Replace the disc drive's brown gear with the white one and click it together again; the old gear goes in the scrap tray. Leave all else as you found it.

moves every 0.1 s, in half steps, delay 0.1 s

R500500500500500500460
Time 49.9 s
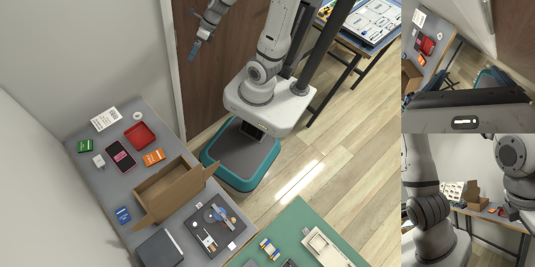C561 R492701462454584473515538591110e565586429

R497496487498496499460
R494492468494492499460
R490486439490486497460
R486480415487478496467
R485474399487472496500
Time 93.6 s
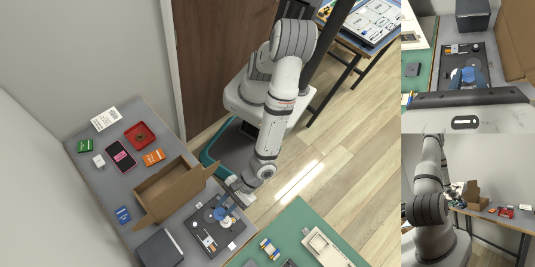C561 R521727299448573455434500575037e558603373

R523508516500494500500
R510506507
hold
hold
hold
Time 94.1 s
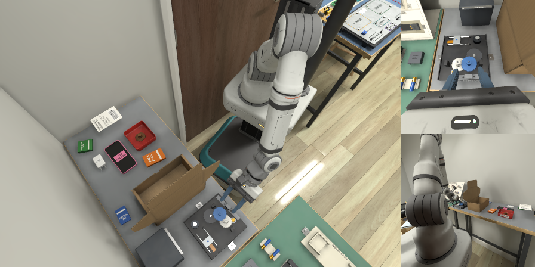C561 R525728302450573453432500573046e559603373

R500516500500500500483
R500530500
R501536498
R501532498
R500520500
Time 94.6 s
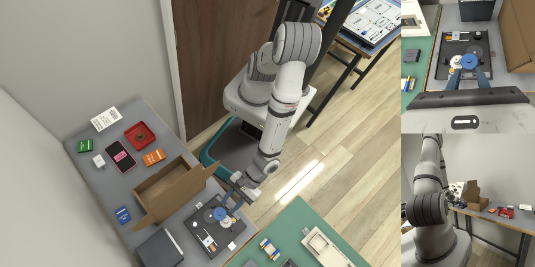C561 R525734302450573453432500573032e559606369

hold
hold
R501498503500500500471
hold
R500500500
hold
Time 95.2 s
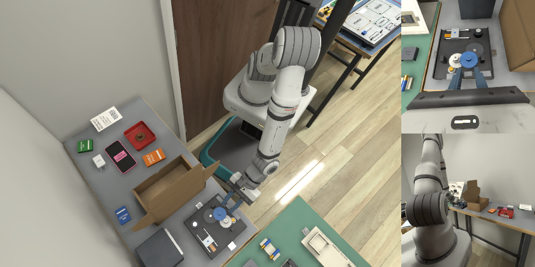C561 R525736302450573453432500573020e559608367

hold
hold
R500498500
R500488500
R500476500
R499470502
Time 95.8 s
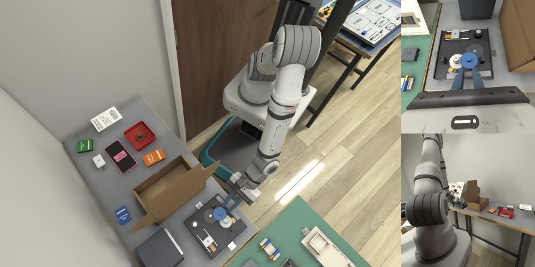C561 R525734302450573453432500573019e559607368

R499472502
R500484500
hold
hold
hold
R494490490500502500500
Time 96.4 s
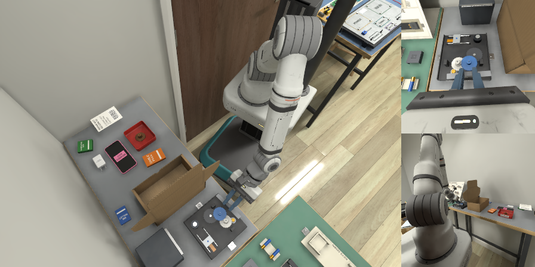C561 R525730302450573453432500573019e559604372

R487482476500506500500
R476478462500508500500
R473480455500508500500
R480494468498506499500
R492510485498504499500
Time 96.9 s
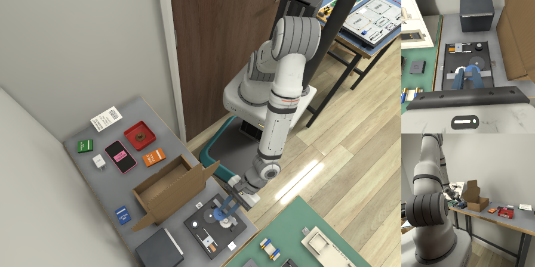C561 R520726294447573456436500577019e558605371

R498512495
hold
hold
hold
hold
R502502501
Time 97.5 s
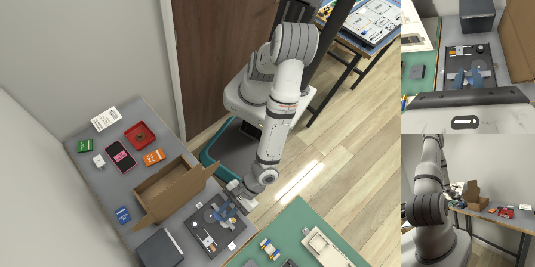C561 R520727293447573456437501577019e557606369

R502504501
R500508500
R500512500
R499516502
R500518500
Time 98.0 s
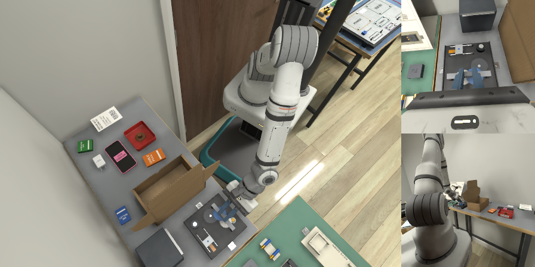C561 R520730293447572456437501577019e557608367

R500518500
R500524500
R500524500
R500522500
R500510500
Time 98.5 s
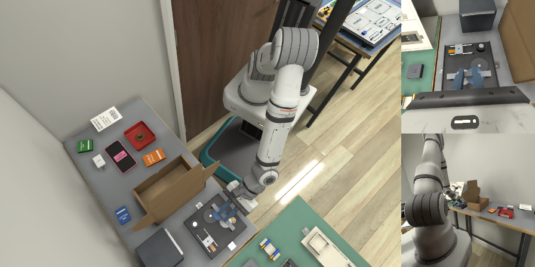C561 R520730293446571455437501578019e557608366

R500498500
R499496502
hold
hold
R500498500500500500500
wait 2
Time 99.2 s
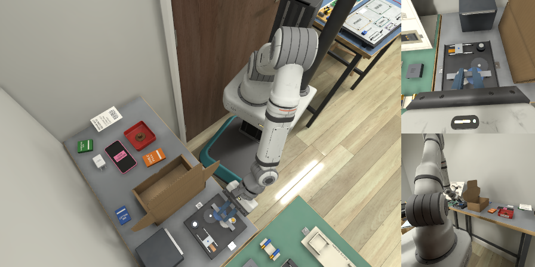C561 R520730293447572456437501577019e557608367

hold
R500500500
hold
hold
hold
R500500500500500500510
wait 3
R500494500
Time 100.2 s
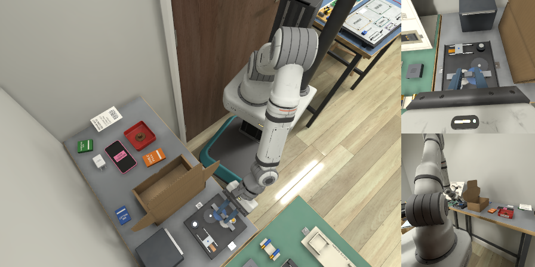C561 R520730293447572456437501577029e557608367

R499476502
R505454504500500500540
R519434516500500500540
R533424527500500500540
R546422538500500500534
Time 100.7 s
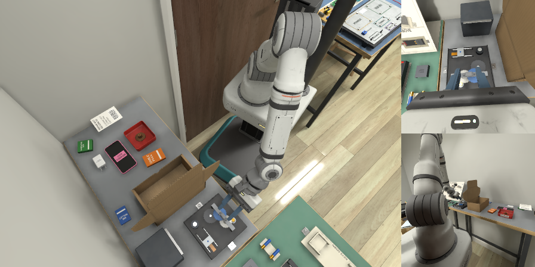C561 R523717296447572456437501577045e560600378

R552432543
R546458538502502501500
R533484527
R516500512
hold
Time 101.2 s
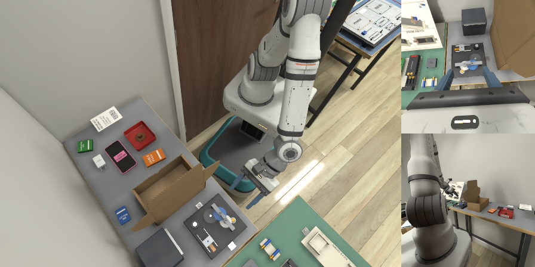C561 R534708304446572457437500578070e565594390

R500500500
hold
hold
hold
hold
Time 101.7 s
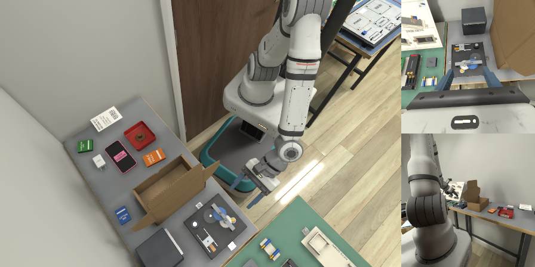C561 R534708304446572457437500578070e565594390

hold
hold
hold
hold
hold
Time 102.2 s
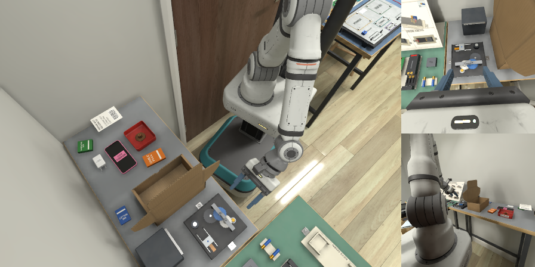C561 R534708304446572457437500578070e565594390

done
